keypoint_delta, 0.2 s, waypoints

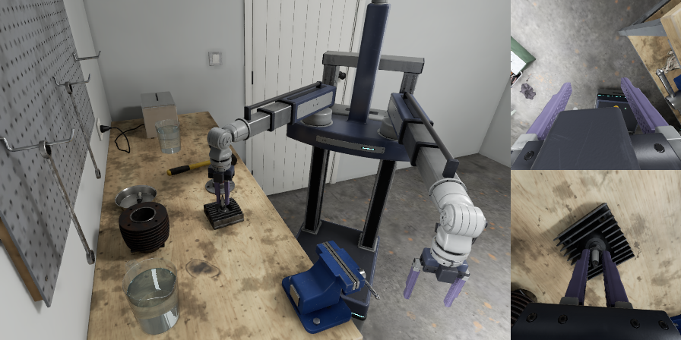R -109 636 881, 0 100 0, 98 0 -21, 20. L 422 636 488, 0 100 0, -97 0 23, 80. Camera 1569, 0 50 87, 100 -1 0

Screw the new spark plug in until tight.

R499500499502500481500500521 L500500500
